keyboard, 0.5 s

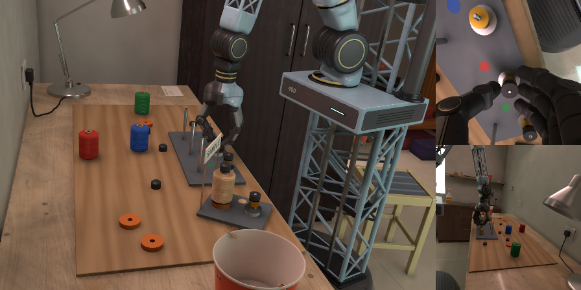R 60 543 1271, -1 100 0, 99 1 -17, 25, tips 0 -24 176, 30 21 178, 0 25 179, -30 21 178. Camera 623, 4 41 91, 99 -11 0

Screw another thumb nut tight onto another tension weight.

> f1 x17 thumb 0 13 -6 index 0 -7 -3 middle 0 -7 -3 ring 0 -7 -3
